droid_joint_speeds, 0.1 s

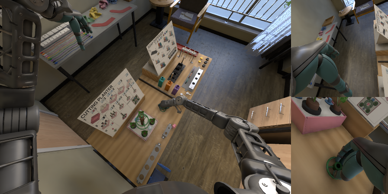R joints 32 43 -69 72 98 -35 -70, 463 -222 17, 0 0 -100, 34 94 0, 24, tips 15 27 124, 24 65 125, 6 66 125, -10 40 66. L joints 79 26 -43 77 50 -94 22, 680 185 600, 0 0 -100, -98 18 0, 96, tips 15 12 123, 21 -106 124, 4 -106 125, -13 -107 122. Torso joints 553. Base. Head -10 66. Camera 219 -10 894, 40 -7 -91, -17 -99 0

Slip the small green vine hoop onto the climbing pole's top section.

[0.00, 0.00, 0.00, 0.00, 0.00, 0.00, 0.00, 0.81, 0.000, 0.015, 0.000, 0.000, -0.013, 0.000, 0.000, -0.021, 0.001, 0.000, 0.000, 0.000, 0.00, 0.00, 0.00, 0.00, 0.00, 0.00, 0.00, 0.00, 0.000, 0.000, 0.000, 0.000, 0.000, 0.000, 0.000, 0.000, 0.000, 0.000, 0.000, 0.000, 0.000, 0.000, 0.000, 0.00, 0.00, 0.00]
